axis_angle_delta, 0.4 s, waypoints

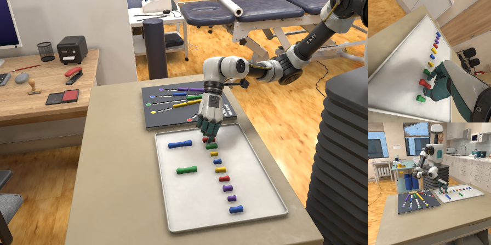R 459 -300 825, 23 -12 -97, 45 89 0, 11, tips 15 28 124, 15 66 126, 6 44 74, -10 40 66, -21 39 60. Base. Camera 957 502 1458, -39 -76 -52, -87 48 -6

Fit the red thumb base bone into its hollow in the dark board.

position: 0.0 0.0 -0.4; gripper: 0.1; thumb: 0.0 0.7 0.0; index: 0.1 -0.9 0.0; middle: 0.0 0.0 0.0; ring: 0.0 0.0 0.0; little: 0.0 0.0 -0.1
base: 0.0 0.0 0.0
